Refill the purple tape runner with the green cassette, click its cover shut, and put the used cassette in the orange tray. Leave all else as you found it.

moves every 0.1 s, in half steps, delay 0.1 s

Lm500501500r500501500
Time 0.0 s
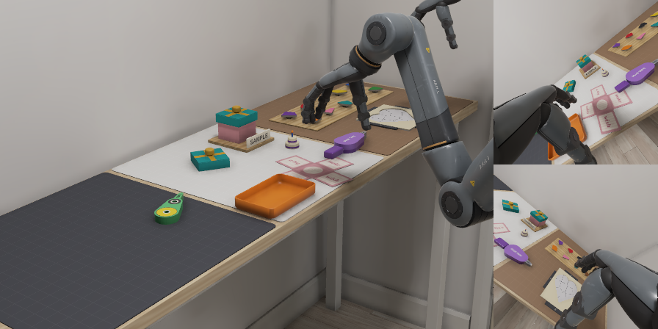C522 R609607714500600499418500558096t517487622i529606624m506607625r482607621e704611698 L544627625500600499582500442096t517513622i529394623m506393625r482393621e600650576

R488510493t500506502i499494501m500494500r501494500 L501506511500506500500t500495502i499506501m500506500r501506500e495502494
R470526484t500511502i499489501m500488500r501488500 L502516528501516502500t500489502i499511501m500512500r501512500e486506480
R449544474499502503500t500511501i499489501m500488500r501488500 L501526544501526502500i499507501m500512500r501512500e476508469
R433556468t500506500i500495500m500489500r501490500 L500532555502534504500i500505500m500505500r500505500e466504463
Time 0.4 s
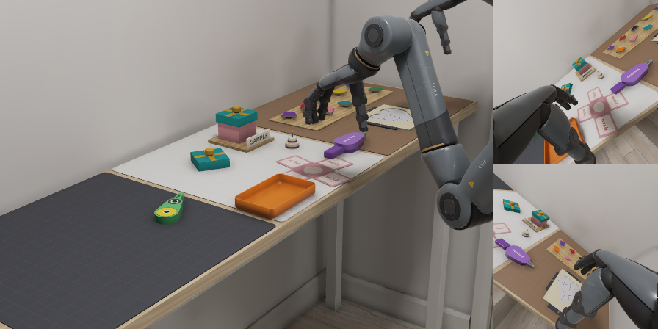C522 R603612711499600499419500558083t517497624i528596625m506597625r483596621e701612699 L545630631499600499575500434084t517504624i528403625m506403625r483404621e597651573

R426562463499502503500t500503500i500495500m500495500r500495500 L502536564502538504500t500497500i500504500m500504500r500503500e459502462
R426564463499502503500t500501500i500499500m500499500 L505538564502538504500t500497500i500503500m500501500e456496464
R426566463499502503500t500514501i499492501m500497500r500499500 L505536564502538504500t500480501i499511501m500507500e452490466
R426564463499502503500t500502500i500498500m500499500 L505536564504538503500t500498500i500502500m500501500r500501500e449484469
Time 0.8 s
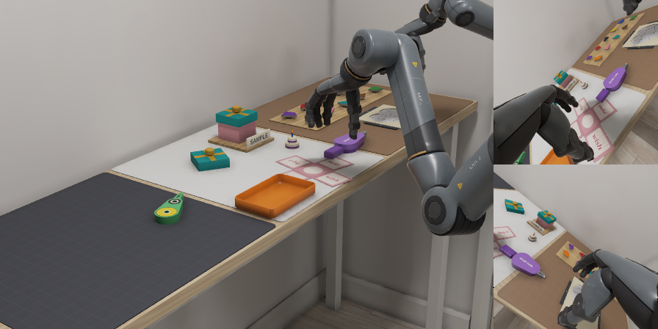C522 R587626703498600498420500560074t517501624i528592625m506592625r483592621e690617699 L545638645496600500553502415074t517497624i528408625m506407625r483406621e587650565

R427564460499502503500t500508500i500495500m500497500 L503536565504538503500t500484500i499510500m500506500e447478473
R425564461499502503500t501520499i499488500m500493500 L502536564504538503500t500509499i500495499m500498500e446472480
R426562463500502504500t500498500i500502500m500501500 L503530556504534503500m500498500e460474491
R429562464500502504500m500502500 L504524545504528503500
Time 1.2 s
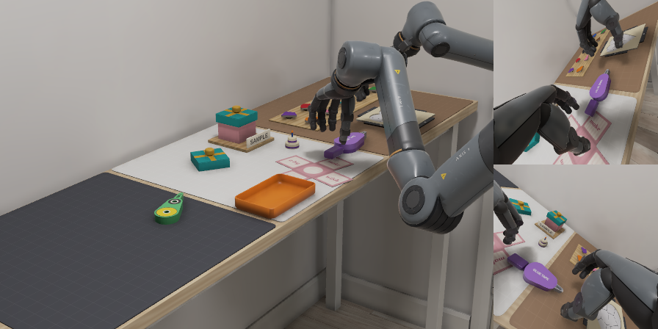C522 R571640695497600498421499561052t517516624i527582625m506587625r483591621e677623696 L546645658495600502528504404069t517495624i528410625m506409625r483407621e577645561

R439556467t499486499 L503516530504518503500t500505499
R452544475499502503500 L502508513501508502500
R470526484
R485512492 L500498500
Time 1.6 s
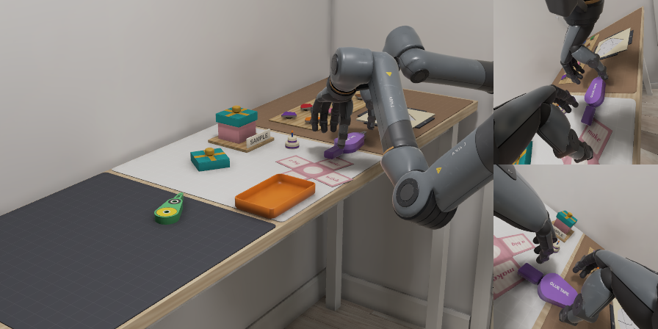C522 R560649689496600498422498562072t517503623i528591625m506591625r483591621e668627692 L546648662493600504520505402076t517499624i528407624m506407625r483407621e576644562

hold
hold
hold
hold
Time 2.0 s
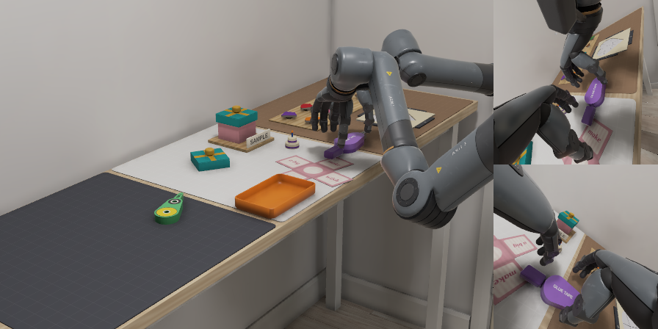C522 R559650689495600498422498562072t517502623i528591625m506591625r483591621e668627692 L546648662493600504520505402076t517499623i528407624m506407625r483407621e576644562

hold
R496506491 L506522508
R489514483 L512542514
R486518480 L510544511
R489522483500502500500 L504534503
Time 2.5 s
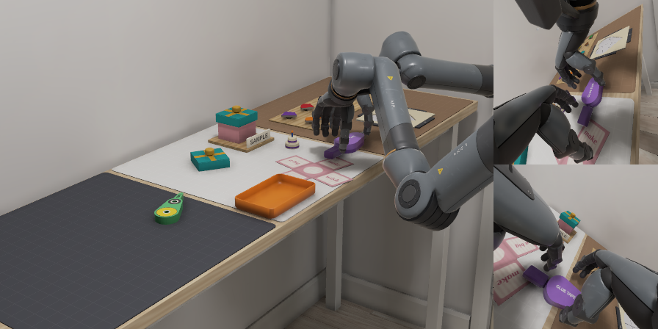C522 R558652687495600498422498562072t517502623i528591625m506591625r483591621e666628691 L548653664493600504520505402076t517499623i528407624m506407625r483407621e578645562

R495526489 L500530500
R497530495t500505500i500499500m500497500r500498500 L500530500
R500524500t500507500i500497500m500495500r500495500 L500526500
R501520502 L502532499
